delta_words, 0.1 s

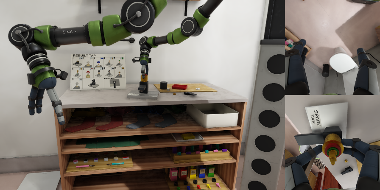R 13 219 1346, 0 100 0, 16 0 99, 40, tips 0 -29 129, 12 28 130, -12 28 130. L -294 215 595, 0 100 0, 81 0 -58, 126, tips 0 75 145, 12 -74 147, -12 -74 147. Base. Camera 344, 0 24 97, 100 -1 0

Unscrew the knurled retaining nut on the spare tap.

R right 0 cw 22 open 4t500497500i500503500m500503500 L right 1 B500500500
